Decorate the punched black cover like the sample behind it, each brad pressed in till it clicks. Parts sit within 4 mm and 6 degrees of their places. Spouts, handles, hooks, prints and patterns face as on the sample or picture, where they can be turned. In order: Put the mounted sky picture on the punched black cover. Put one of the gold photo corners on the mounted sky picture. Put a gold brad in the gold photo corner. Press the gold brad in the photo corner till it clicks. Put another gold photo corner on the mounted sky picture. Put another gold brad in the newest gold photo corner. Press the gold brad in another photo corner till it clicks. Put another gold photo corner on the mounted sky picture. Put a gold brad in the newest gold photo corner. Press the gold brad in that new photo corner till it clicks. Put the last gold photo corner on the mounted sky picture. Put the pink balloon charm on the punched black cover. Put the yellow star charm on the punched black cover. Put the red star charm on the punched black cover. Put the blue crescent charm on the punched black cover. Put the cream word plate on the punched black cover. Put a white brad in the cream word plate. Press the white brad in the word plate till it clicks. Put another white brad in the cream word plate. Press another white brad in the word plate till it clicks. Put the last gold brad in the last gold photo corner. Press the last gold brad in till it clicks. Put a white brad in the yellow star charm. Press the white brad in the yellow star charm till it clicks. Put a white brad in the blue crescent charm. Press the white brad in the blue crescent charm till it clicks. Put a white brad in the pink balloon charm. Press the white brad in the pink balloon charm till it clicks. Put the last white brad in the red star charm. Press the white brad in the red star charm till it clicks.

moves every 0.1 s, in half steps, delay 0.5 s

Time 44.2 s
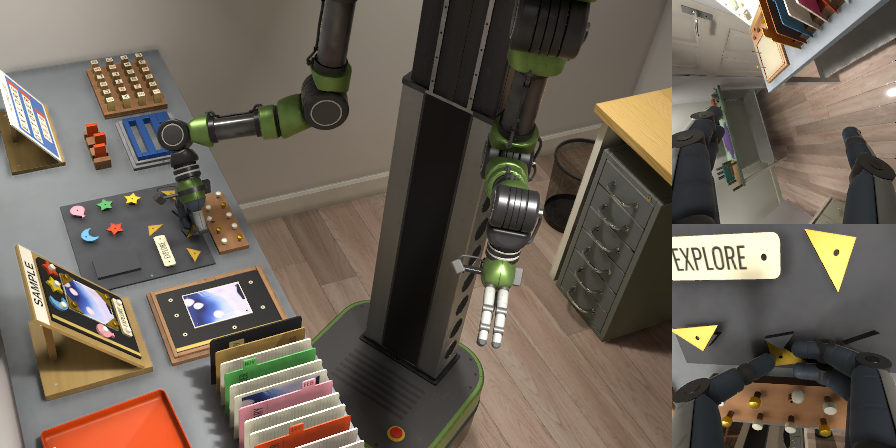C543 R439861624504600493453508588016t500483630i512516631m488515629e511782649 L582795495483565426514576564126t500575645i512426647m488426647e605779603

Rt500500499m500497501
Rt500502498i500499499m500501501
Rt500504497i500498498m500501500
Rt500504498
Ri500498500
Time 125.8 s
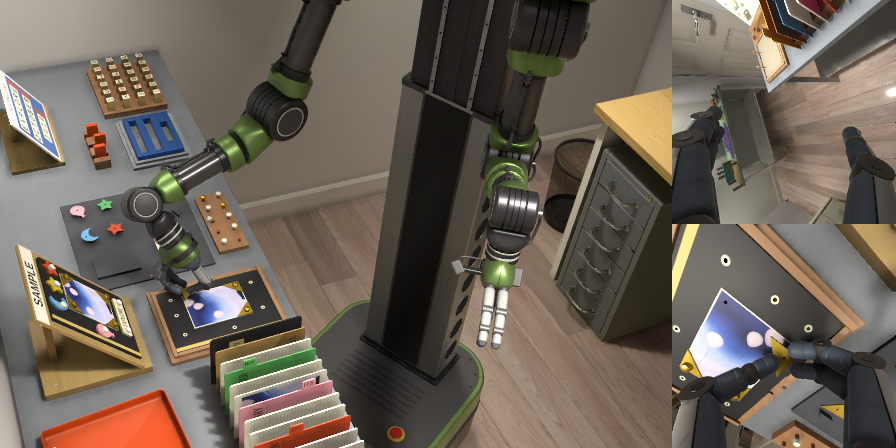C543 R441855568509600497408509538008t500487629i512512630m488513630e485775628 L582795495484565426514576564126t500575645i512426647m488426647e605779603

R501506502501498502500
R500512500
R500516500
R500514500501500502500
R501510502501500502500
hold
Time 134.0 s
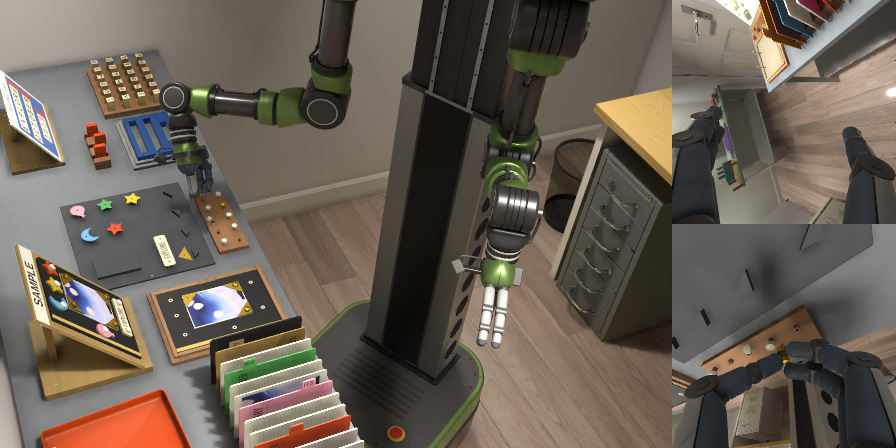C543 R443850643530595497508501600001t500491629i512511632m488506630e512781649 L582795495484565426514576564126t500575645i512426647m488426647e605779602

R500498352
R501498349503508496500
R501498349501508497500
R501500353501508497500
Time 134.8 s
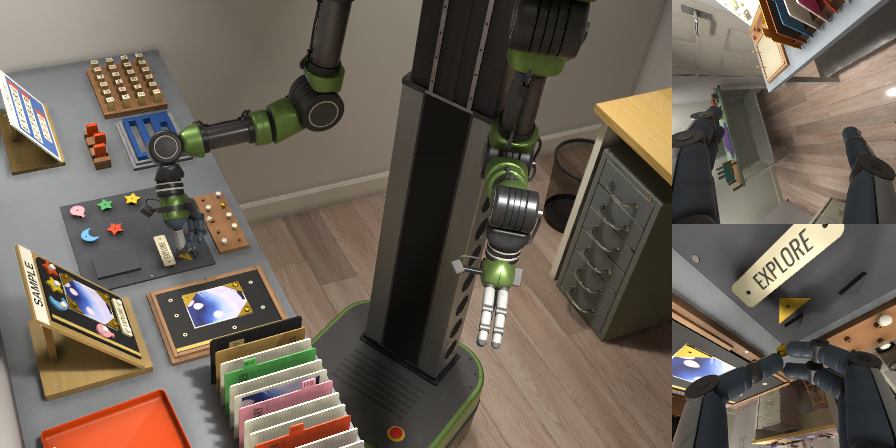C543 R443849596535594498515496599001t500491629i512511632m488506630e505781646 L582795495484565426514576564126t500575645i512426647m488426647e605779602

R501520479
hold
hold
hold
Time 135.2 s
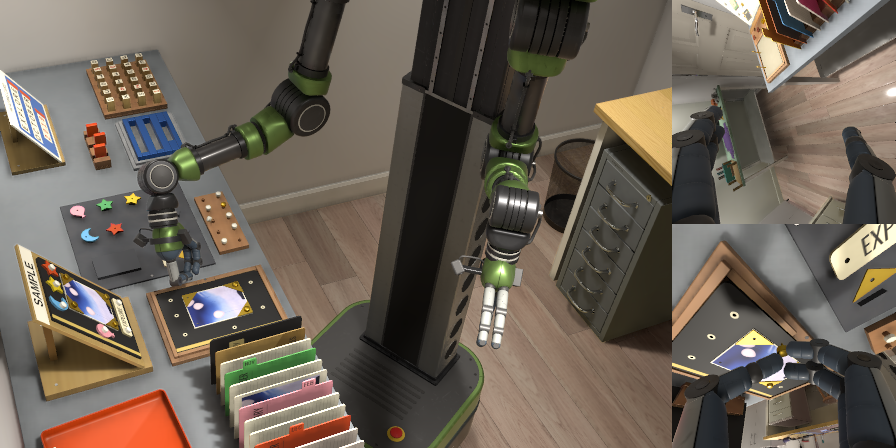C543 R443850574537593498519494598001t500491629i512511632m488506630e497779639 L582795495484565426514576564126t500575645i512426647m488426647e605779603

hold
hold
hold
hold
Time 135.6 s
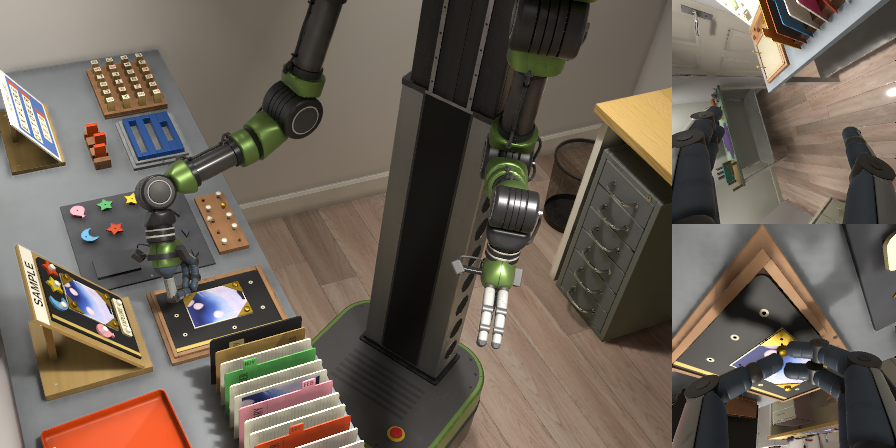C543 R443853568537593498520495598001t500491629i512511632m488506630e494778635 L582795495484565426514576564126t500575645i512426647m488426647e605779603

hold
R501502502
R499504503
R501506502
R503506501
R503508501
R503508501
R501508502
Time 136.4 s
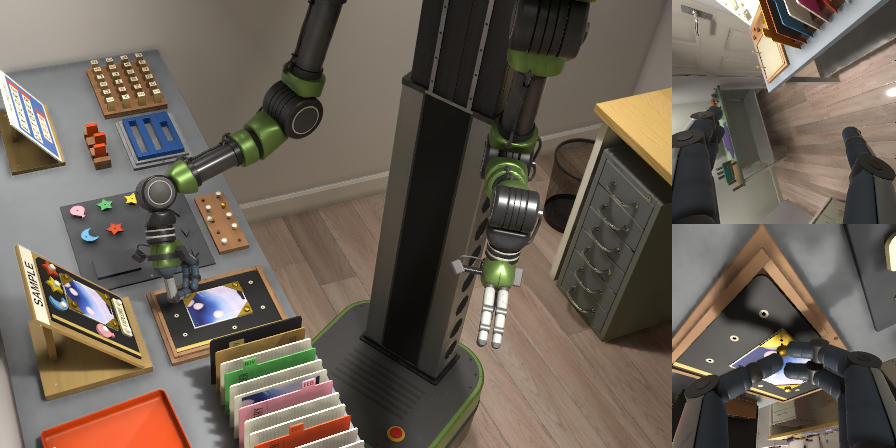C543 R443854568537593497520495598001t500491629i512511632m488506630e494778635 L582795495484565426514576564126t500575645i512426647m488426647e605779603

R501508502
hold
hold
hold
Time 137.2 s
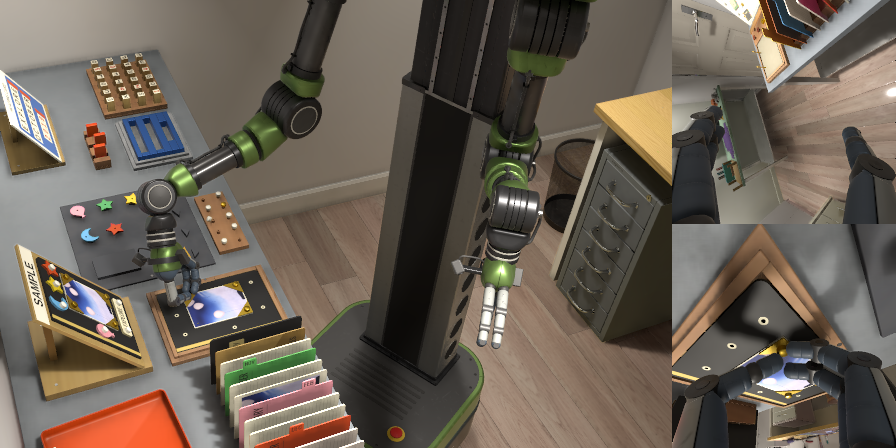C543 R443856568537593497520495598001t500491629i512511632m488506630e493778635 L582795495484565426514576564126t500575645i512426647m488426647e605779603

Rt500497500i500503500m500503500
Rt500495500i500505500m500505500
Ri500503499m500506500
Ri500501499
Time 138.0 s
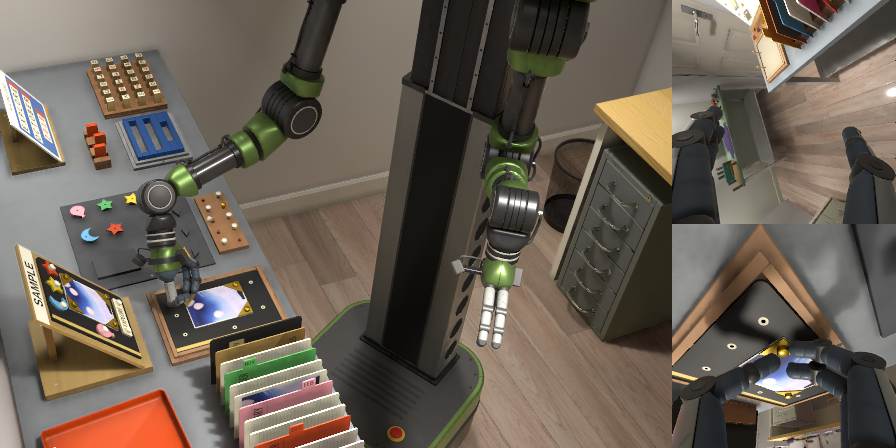C543 R443856568537593497520495598008t500487629i512514632m488510630e493778635 L582795495484565426514576564126t500575645i512426647m488426647e605779603

R504490505501500530500
R502492510501500535500
R502494514502500537500
R500496518502498537500
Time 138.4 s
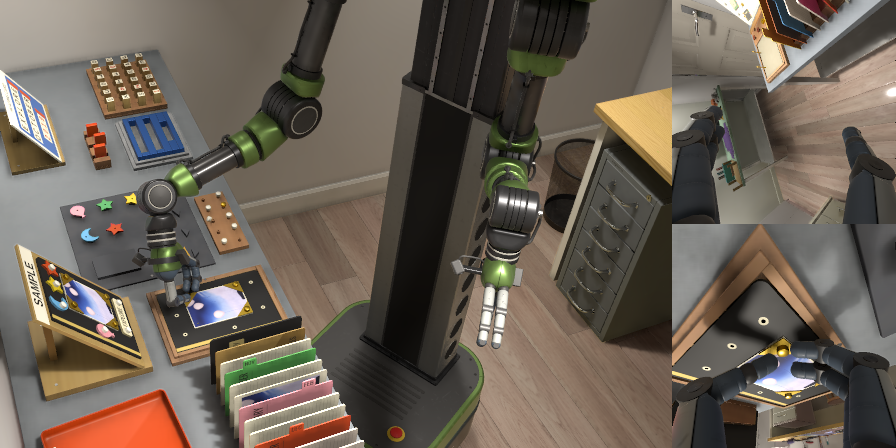C543 R443856568536593497520495598011t500485629i512515631m488513630e493778635 L582795495484565426514576564126t500575645i512426647m488426647e605779603

R500498518502498537500
R501502515503498530500
R500506509502500519500
R500510504
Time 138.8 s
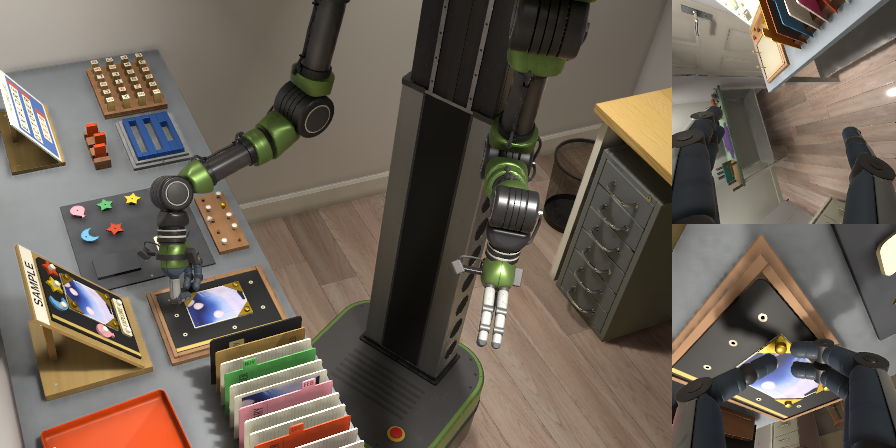C543 R443855569521598498520497598012t500485629i512515631m488514630e500780639 L582795495484565426514576564126t500575645i512426647m488426647e605779603

R500518500
R502524499
R502530499500500500500
R503534501t500497503
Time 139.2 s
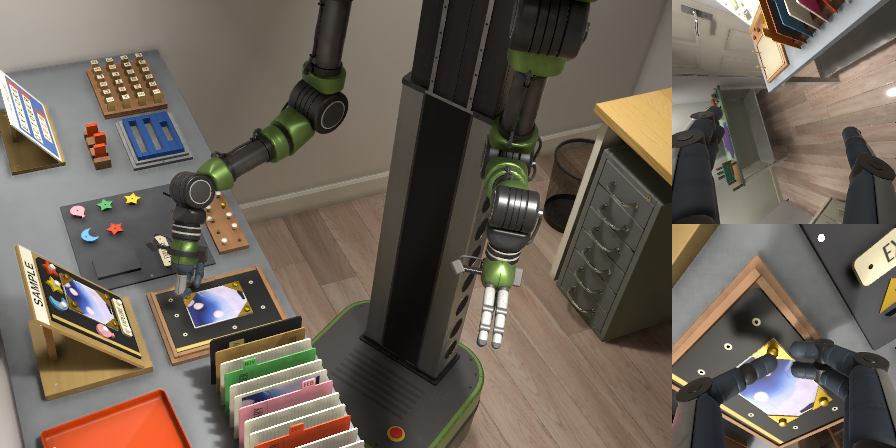C543 R443855571502600500520500598012t500485629i512515631m488514630e507781644 L582795495484565426514576564126t500575645i512426647m488426647e605779603

R504534503t500496505
R503534507t500493507
R504532509t500491510
Rt500489511
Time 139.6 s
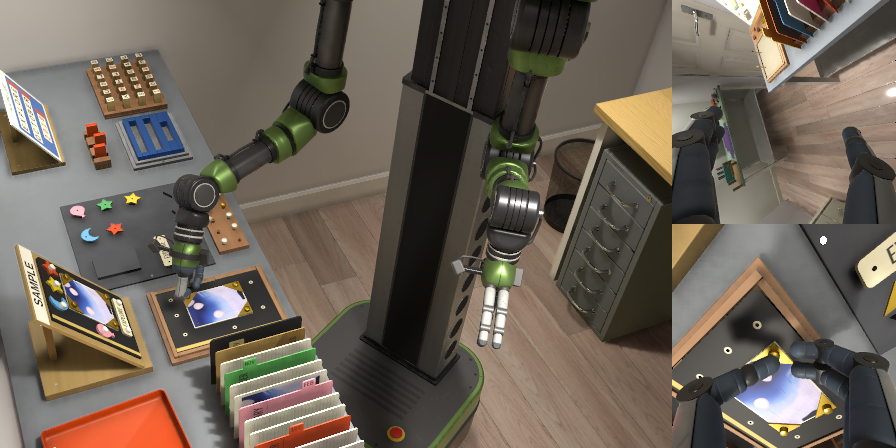C543 R442857571499600500520500598009t500488626i512515631m488514630e508781645 L582795495483565426514576564126t500575645i512426647m488426647e605779602

Rt500487513 L496498502
Rt500485514
Rt500483514
Rt500482515
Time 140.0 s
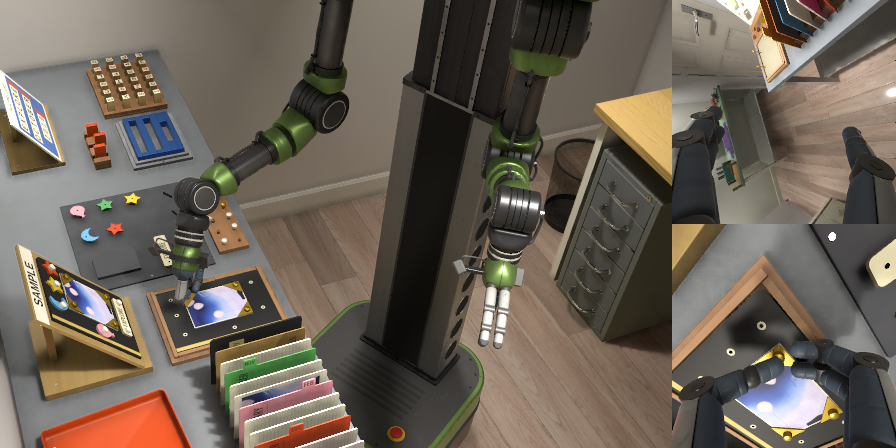C543 R442858569499600499520502598005t500491622i512515631m488514630e507781644 L583795495483565426514576564126t500575645i512426647m488426647e605779603

Rt500481514
Rt500475513i500504500m500505500
R505524511t500464511i500512500m500513500
R503512512t500459510i500513500m500514500
R502500510t500458508m500510500
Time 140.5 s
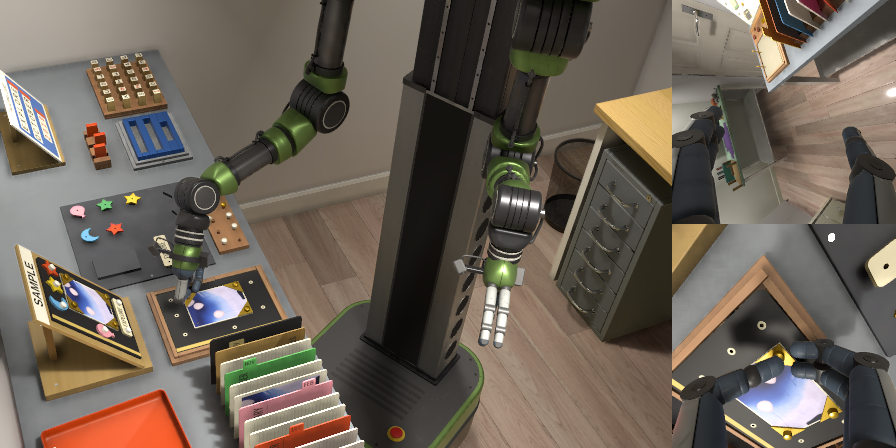C543 R442857569498600498520502598005t500491624i512515631m488514630e507781644 L583795495483565426513576563126t500575645i512426647m488426647e605779603

R501488502t500460506
R500472500t500487500
R500462504t500510497
R501462521504500498500t500516496
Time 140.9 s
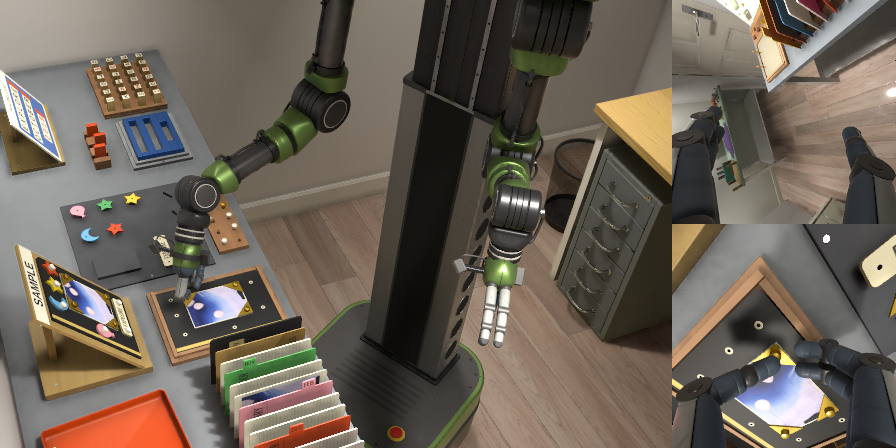C543 R442857571498600499520502598018t500486626i512521631m488521631e508781645 L583795495483565426514576563126t500575645i512426647m488426647e605779603

R499468540506502499500t500514496
R496478566514504498500t500509498
R492488590520506495500
R489496612526508494500
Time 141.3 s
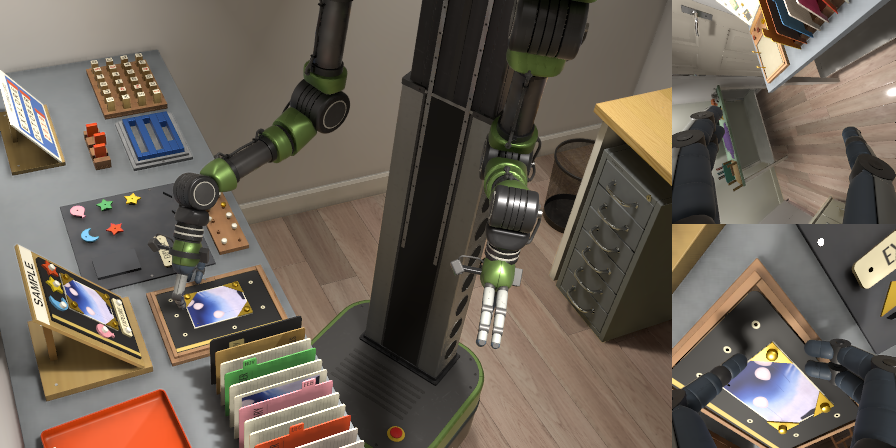C543 R442855571500600500520500598056t500455634i512528631m488528631e509781645 L582795494484565426514576564126t500575645i512426647m488426647e605779603

R490500622528508493500
R491508617524508495500
R494516603520506495500
R495522578
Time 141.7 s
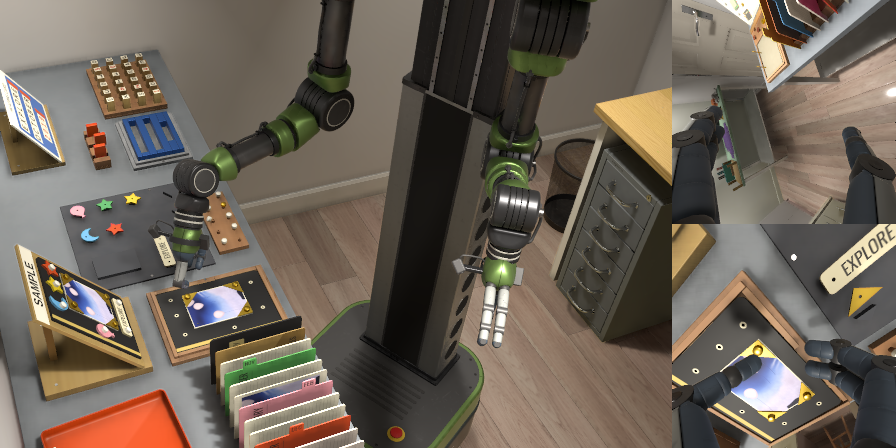C543 R442850578501600504521496598041t500470630i512528631m488528631e511781647 L582795495483565426514576564126t500575645i512426647m488426647e605779603

R496524553
R499518529
hold
hold
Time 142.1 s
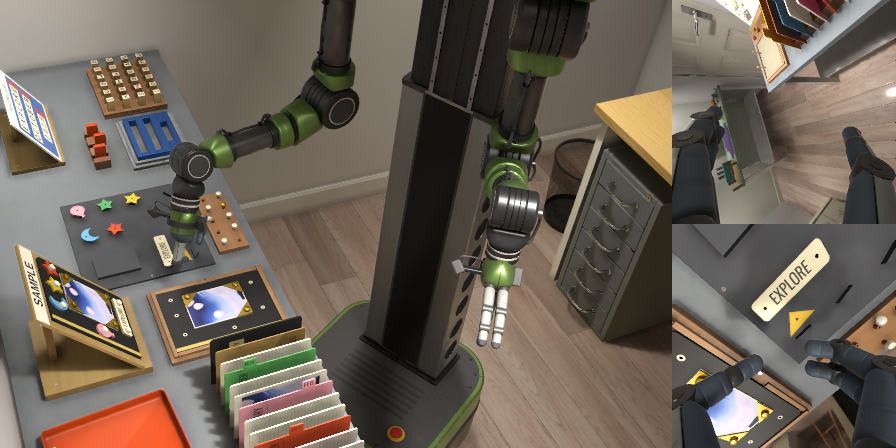C543 R440851597505598518525482595040t500471630i512528631m488528631e514781650 L582795495484565426514576564126t500575645i512426647m488426647e605779603

hold
hold
hold
hold
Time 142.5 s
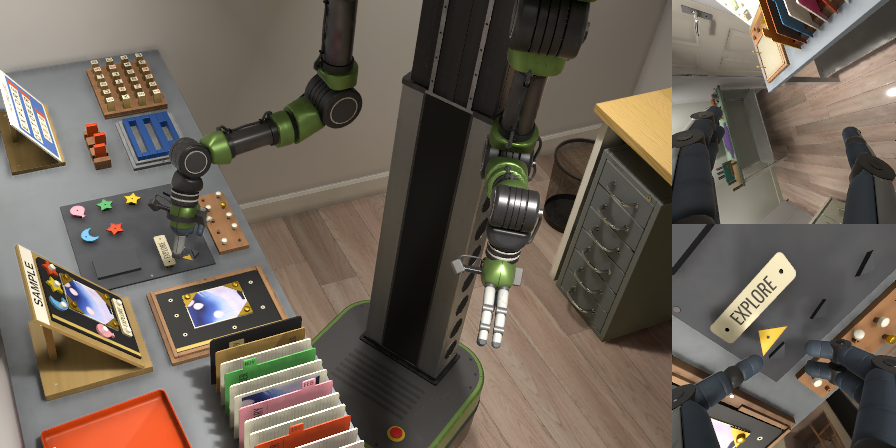C543 R440854606506598521526478594040t500471630i512528631m488528631e516781651 L582795495484565426514576564126t500575645i512426647m488426647e605779603

R508512498
R515524495
R516532497
R513530498
R506520499
R503510501
R500502509
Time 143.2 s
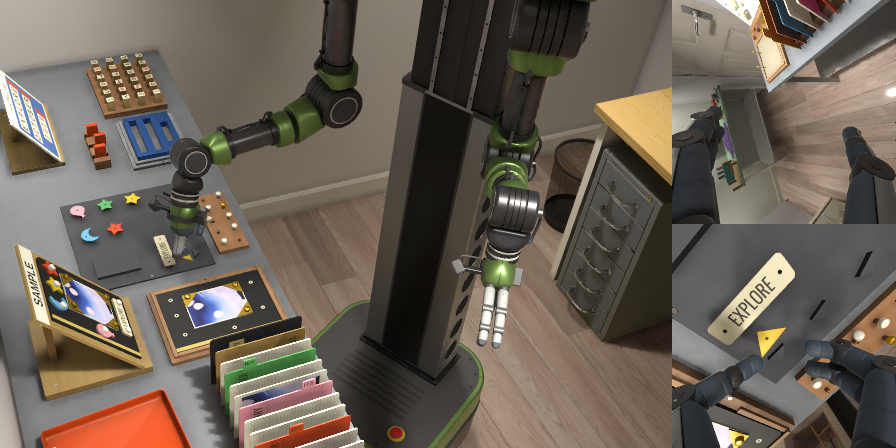C543 R440854606506597522526478594040t500471630i512528631m488528631e516781651 L582795495484565426514576564126t500575645i512426647m488426647e605779603

R498500519
R495500527
R491500528
R490500529
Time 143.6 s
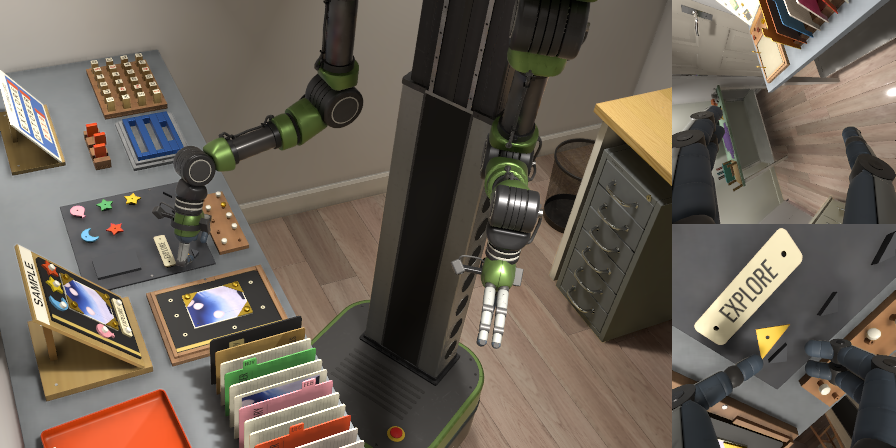C543 R442859605506597522526477594040t500471630i512528631m488528631e516781651 L582795495484565426514576564126t500575645i512426647m488426647e605779603

R489500528
R489500528
R489500528
R489500528
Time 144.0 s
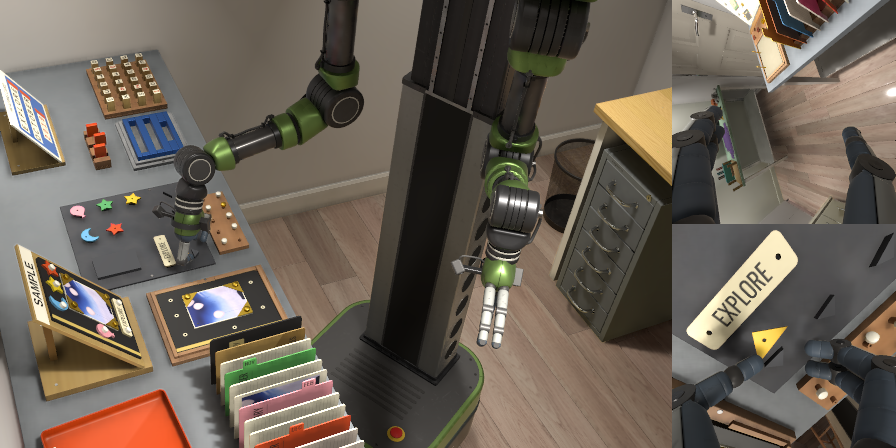C543 R441860607506597522526478594040t500471630i512528631m488528631e517781651 L582795495484565426514576564126t500575645i512426647m488426647e605779603

R490500525t500499500
R493500519
hold
hold
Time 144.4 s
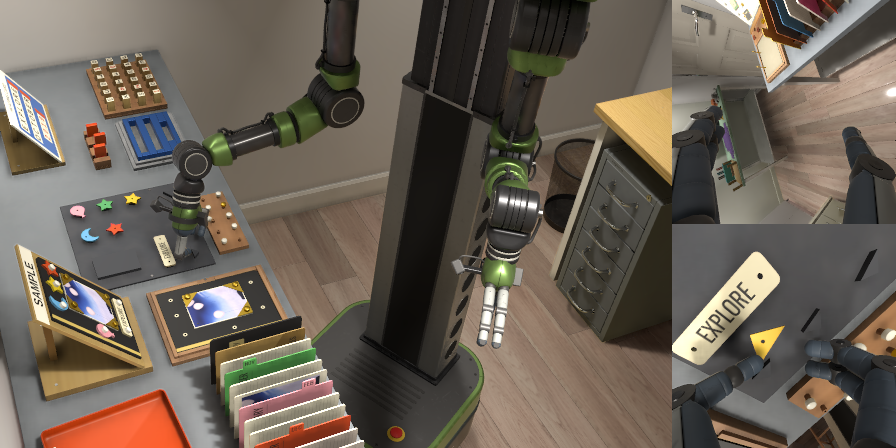C543 R439860611506598521526478594040t500471630i512528631m488528631e517781651 L582795495484565426514576564126t500575645i512426647m488426647e605779603

hold
hold
R506500499
R511500499
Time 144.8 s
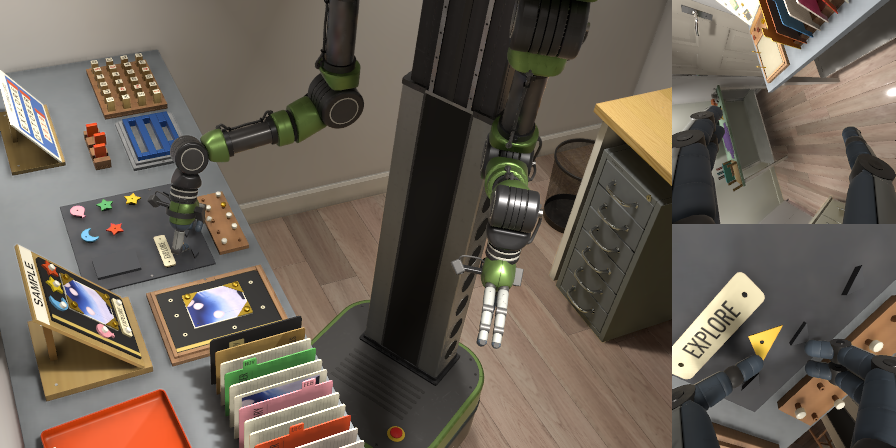C543 R438860615506598521526478594040t500471629i512528631m488528631e517781651 L582795495484565426514576564126t500575645i512426647m488426647e605779603

R511500499
R507500501t500501500
R500500509
R492500520
R487500528
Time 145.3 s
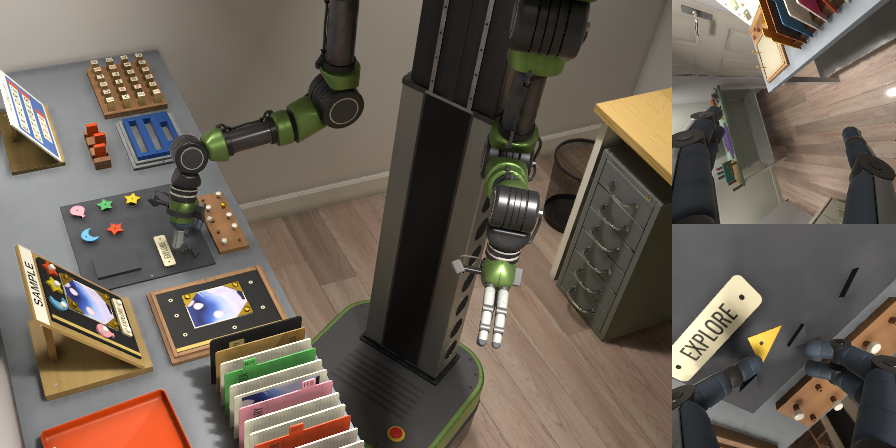C543 R438860616506597522526478594040t500470629i512528631m488528631e517781651 L582795495484565426514576564126t500575645i512426647m488426647e605779603

R484498532
R482498533t500499500
R482498533
R482500533
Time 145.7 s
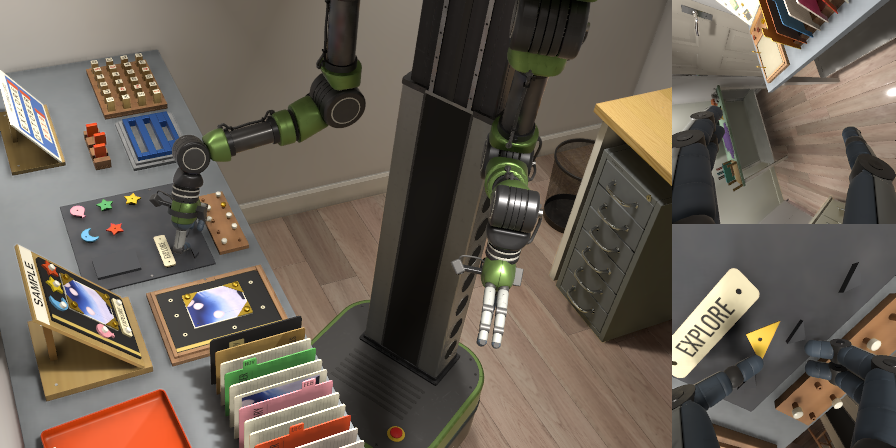C543 R439860616506597522526478594039t500471629i512528631m488528631e518781651 L582795495484565426514576564126t500575645i512426647m488426647e605779603

R485500534
R484500532
R484498532
R482498531
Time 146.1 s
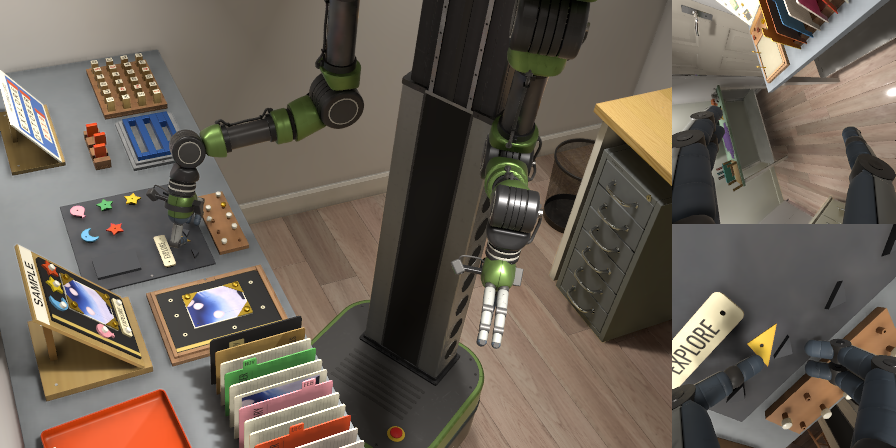C543 R436860621506598521526478594040t500471629i512528631m488528631e517781651 L582795495484565426514576564126t500575645i512426647m488426647e605779603

R484498527
R490500520
hold
hold
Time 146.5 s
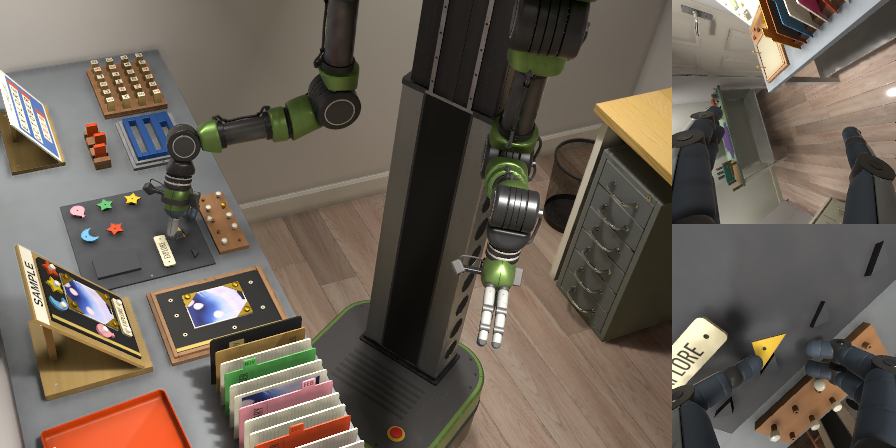C543 R433860626506598521526478594040t500471629i512528631m488528631e516781650 L582795495484565426514576564126t500575645i512426647m488426647e605779603

hold
hold
hold
R499498498t500503500i500496500m500497500
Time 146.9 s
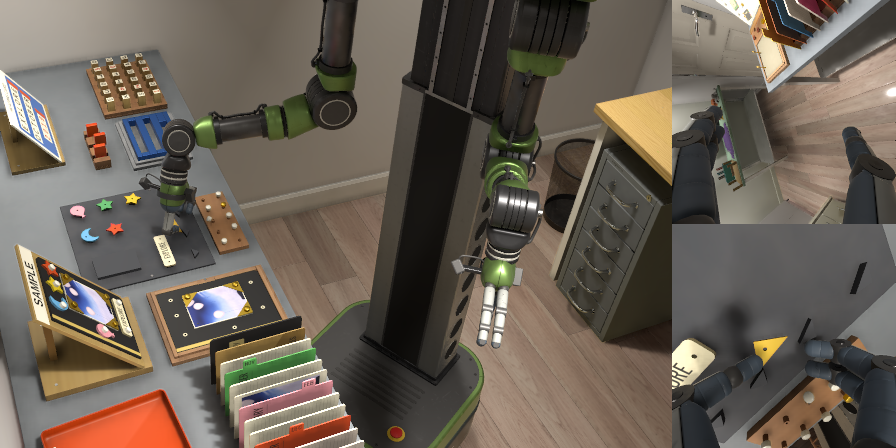C543 R431860630506598521526478594040t500471629i512528631m488528631e515781650 L582795495484565426514576564126t500575645i512426647m488426647e605779603

R498494496t500505500i500495500m500495500
R498484496i500495500m500495500
R499474498500504500500t500505500i500495500m500495500
R500470500496514502500t500502499i500498499m500498499
R503472501491528504500t500509496i500493497m500493497
R501474502486546507500t500502499i500498499m500498499
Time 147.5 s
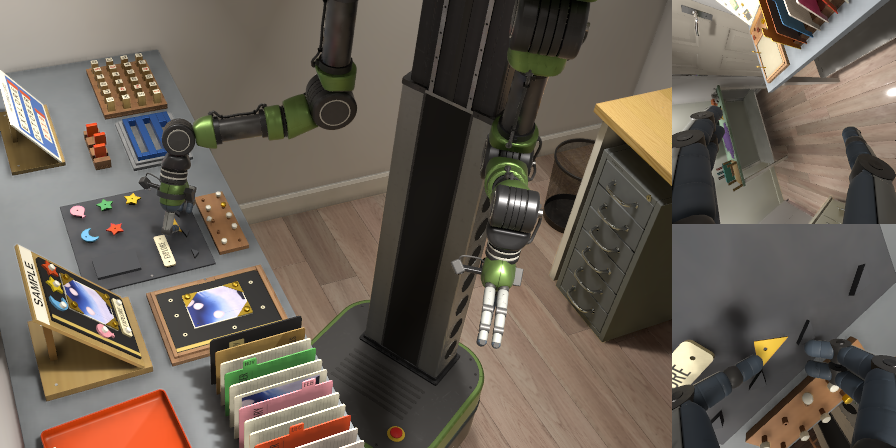C543 R430860630506597522526478594039t500471629i512528631m488528631e514781650 L582795495484565426514576564126t500575645i512426647m488426647e605779603

R501474502480560509500t500507497i500494498m500494498
R495476498478572515500t500497503i500502502m500502502
R493484494477578517500
R491494491478576519500m500503502
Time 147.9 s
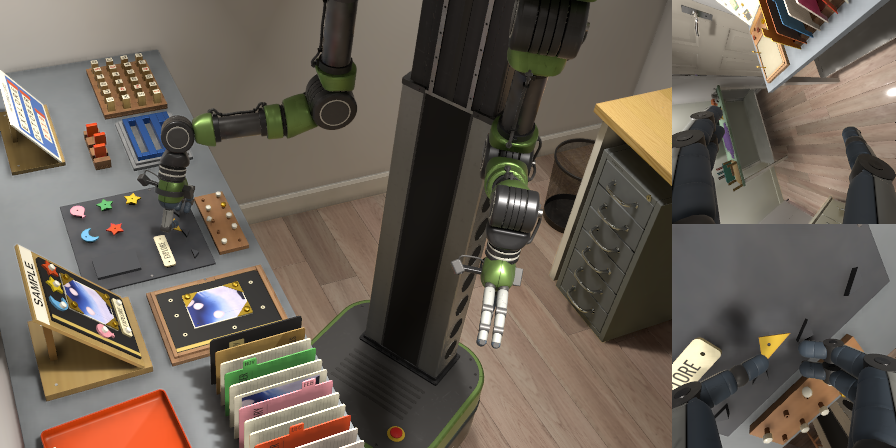C543 R430857629506598521528478593028t500477629i512522631m488522630e515781650 L582795495484565426514576564126t500575645i512426647m488426647e605779603

R491504491483566519500
R494510492488552517500
R495510494493538512500
R498508496
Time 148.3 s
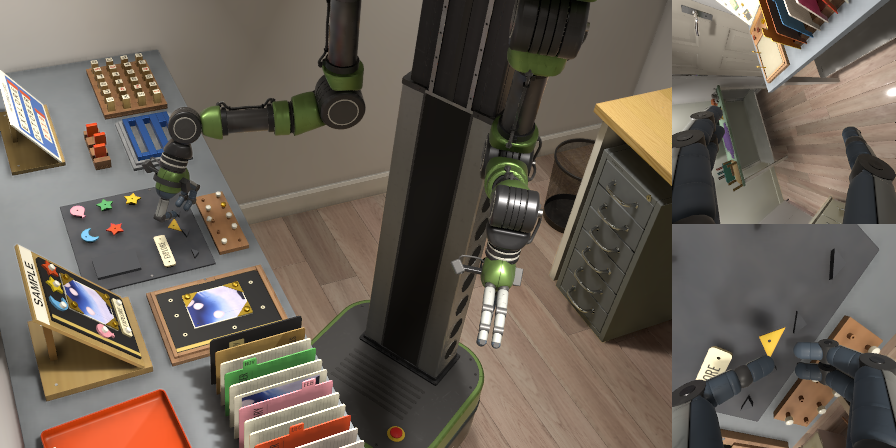C543 R430853629506599510555488583018t500482627i512517629m488518629e520781650 L582795495484565426514576564126t500575645i512426647m488426647e605779603

R499504498497510504500
hold
hold
hold
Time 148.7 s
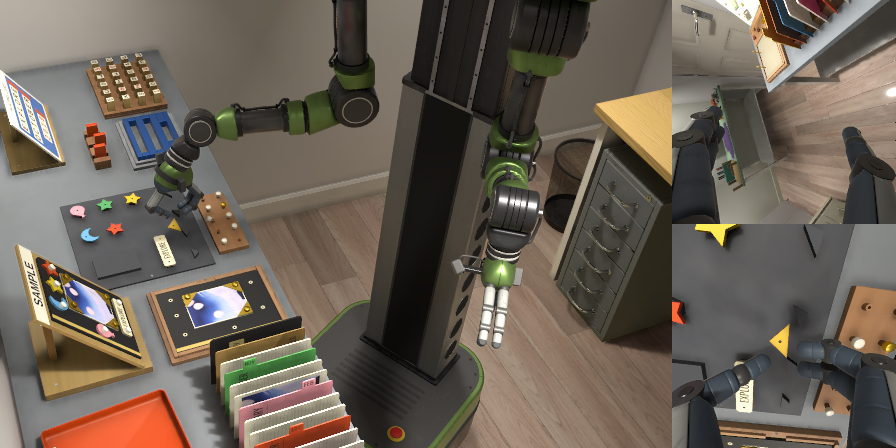C543 R428853627498600499583503556025t500478630i512520631m488520631e527780652 L582795495484565426514576564126t500575645i512426647m488426647e605779603

R501498502
hold
hold
hold
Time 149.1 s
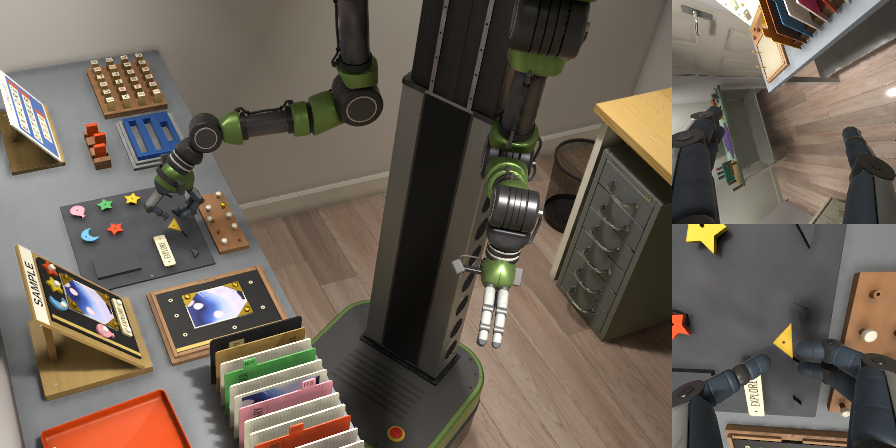C543 R427854627495600497588506547025t500478630i512520631m488520631e529780652 L582795495484565426514576564126t500575645i512426647m488426647e605779603

R501510502
R500522504500502500500
R500534504
R500538504500504500500
R499534503
R501528502
hold
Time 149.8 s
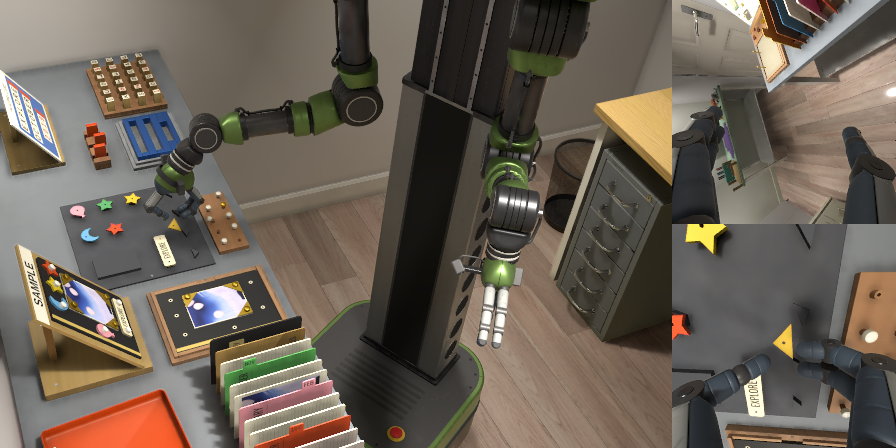C543 R427854627494600497588506547025t500478630i512520631m488520631e529780652 L582795495484565426514576564126t500575645i512426647m488426647e605779603

R501508502
hold
hold
hold
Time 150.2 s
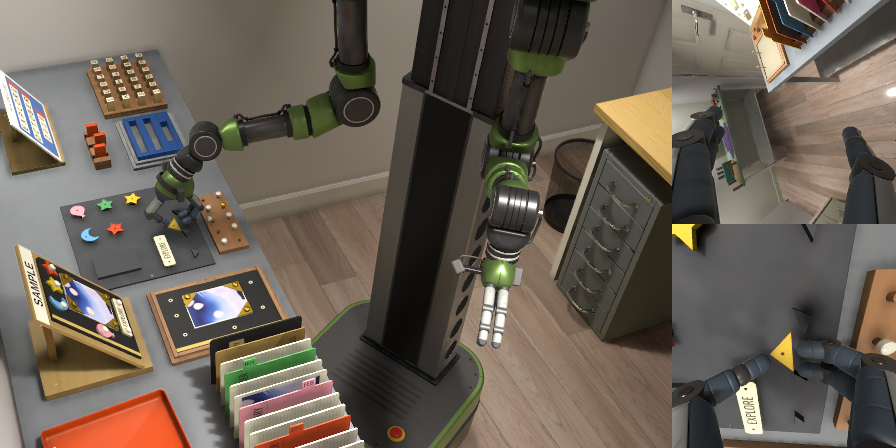C543 R427860627495600497589506546025t500478630i512520631m488520631e527780652 L582795495484565426514576564126t500575645i512426647m488426647e605779603

Rt500505500i500496500m500496500
Ri500495500m500495500
Rt500505499
Rt500501499i500499500m500499500
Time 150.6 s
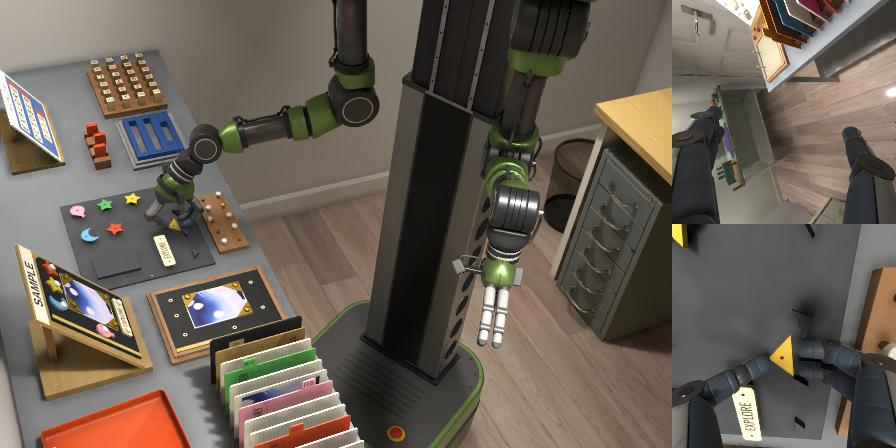C543 R427861627495600497589506546025t500478630i512520630m488520630e527780652 L582795495483565426514576564126t500575645i512426647m488426647e605779603

Rt500503498i500498499m500498499
Rt500504498
hold
hold
R502494499t500503499
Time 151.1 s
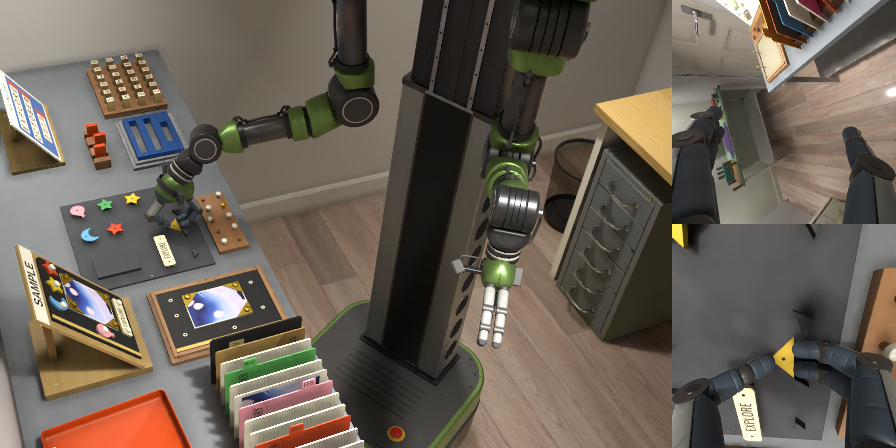C543 R427862627494600497589506546016t500483629i512516630m488516630e527780652 L582795495484565426514576564126t500575645i512426647m488426647e605779603

R503486501
R503480501500496500500
R501480502501492502500
R504482503500476500500
R504486505500460500500
R506490508500442500500i500497499
R509494509500430500500
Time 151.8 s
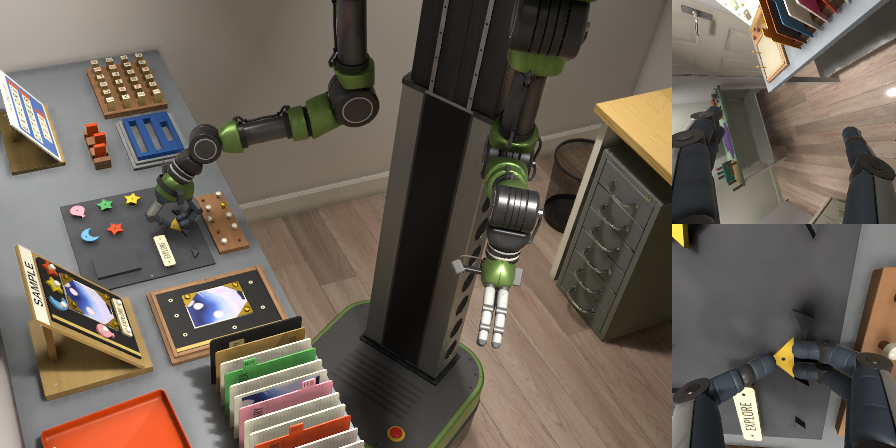C543 R427861627495600497589506546015t500483629i512516630m488515630e527780652 L582795495484565426514576564126t500575645i512426647m488426647e605779603

R510496511498422501500
R510498511498418501500i500496498
R507498510498418501500t500502499m500499500
R507498510498418501500t500498501i500501501m500501501
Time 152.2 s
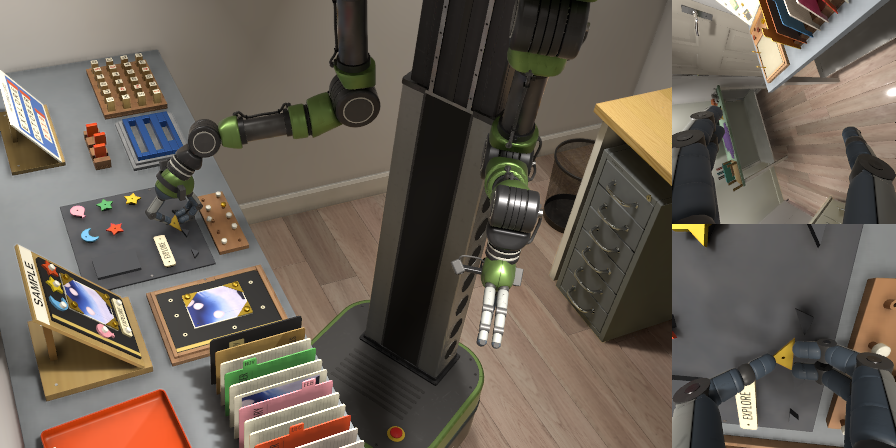C543 R427858628495600497584506555015t500483629i512517631m488514629e527780651 L582795495484565426514576564126t500575645i512426647m488426647e605779603

R507498510500420500500t500500501i500500501m500500501
R510500511500426500500t500498502
R510500511499438498500
R509500509499454498500
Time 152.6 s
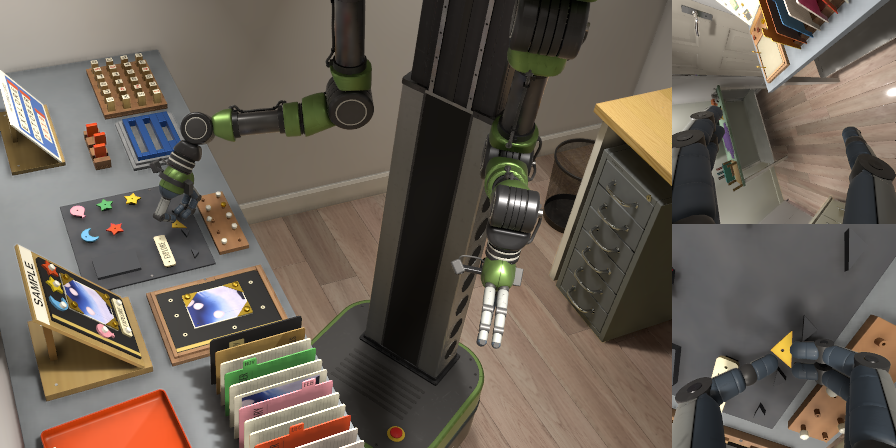C543 R429858629496600495555506583011t500486628i512514630m488514629e524781650 L582795495484565426514576564126t500575645i512426647m488426647e605779603

R505498506499472498500
hold
hold
hold
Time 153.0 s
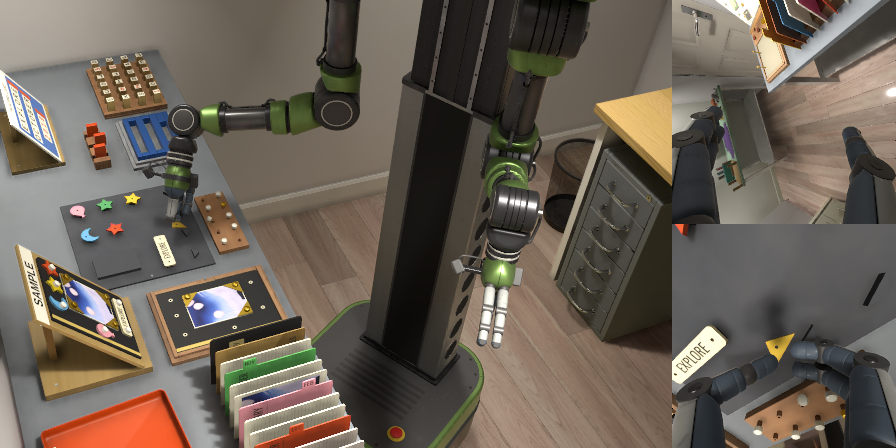C543 R430858631498600494514506599012t500485629i512514630m488515630e517781649 L582795495484565426514576564126t500575645i512426647m488426647e605779603

R501496502
R503488501
R503476501
R503470501
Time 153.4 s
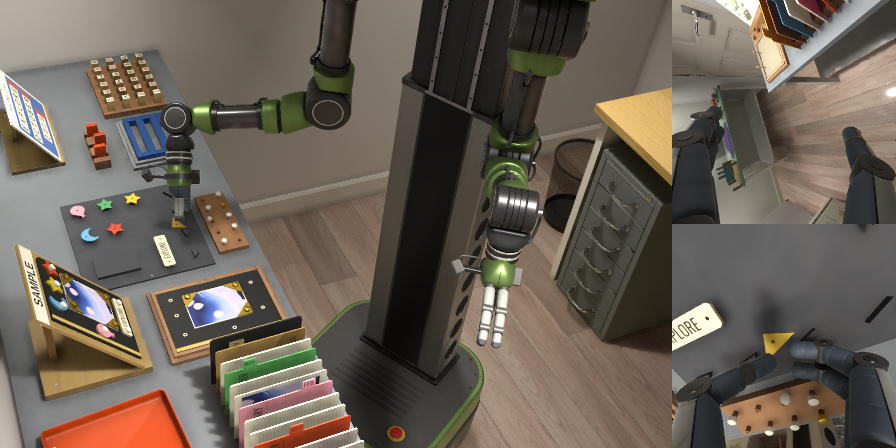C543 R431858632500600493493507600013t500484630i512514630m488514630e513781649 L582795495484565426514576564126t500575645i512426647m488426647e605779603

R500470500
R500478500
hold
hold
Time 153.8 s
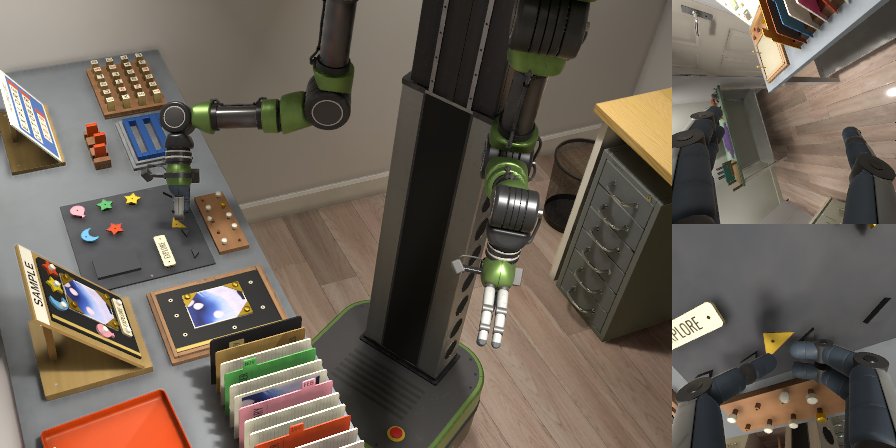C543 R431857632500600493493507600013t500484630i512514630m488514630e513781649 L582795495484565426514576564126t500575645i512426647m488426647e605779603

hold
hold
R501500502 L503496501
Re498492501 L503490501e500492500
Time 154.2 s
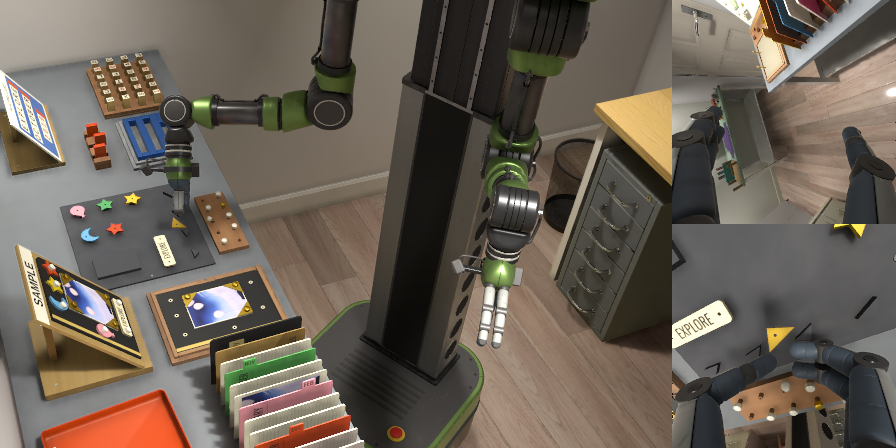C543 R431853632500600493493507600013t500484630i512514630m488514630e514781649 L582795495484565426514576564126t500575645i512426647m488426647e605779603

Re496482500 L503480501e500482500
R503500501e494470501 L501470502e501470502
Re491460500 L501462502e501460502
Re489454501 L501456502e501454502
Re487452500 L503454501e500452500
Re487452500 L503454501e500452500
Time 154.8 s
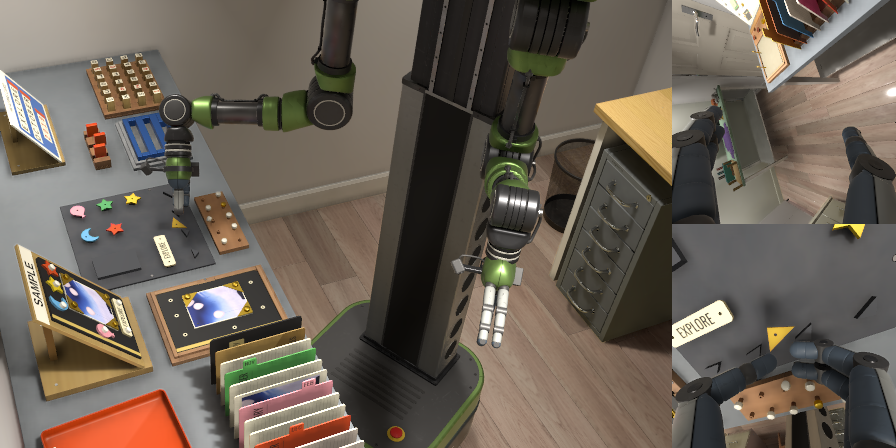C543 R431852632500600493493507600013t500484630i512514630m488514630e514781649 L582794495484565426514576564126t500575645i512426647m488426647e605779603

Re487456500 L503458501e500456500
R501498502e487462502 L501464502e500462500
Re491472500 L501472502e500472500
hold
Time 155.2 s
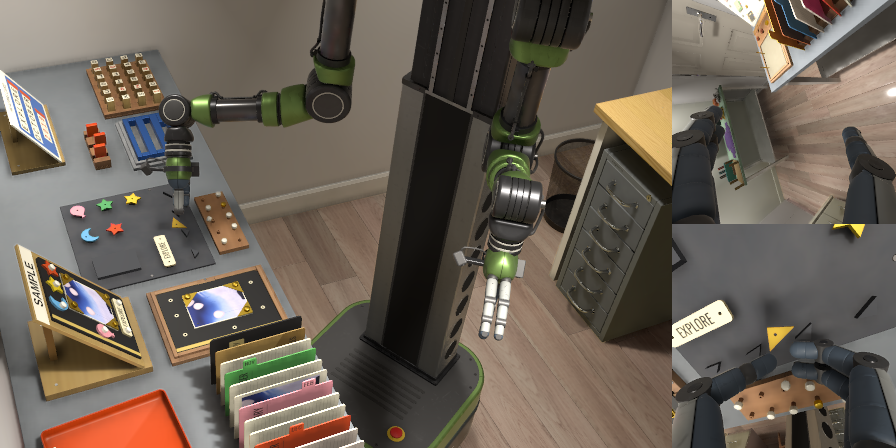C543 R431852632501600493493507600013t500484630i512514630m488514630e513776649 L582789495484565426514576563126t500575645i512426647m488426647e605773603

hold
hold
hold
R501492497500494500500t500498500i500503500m500502500
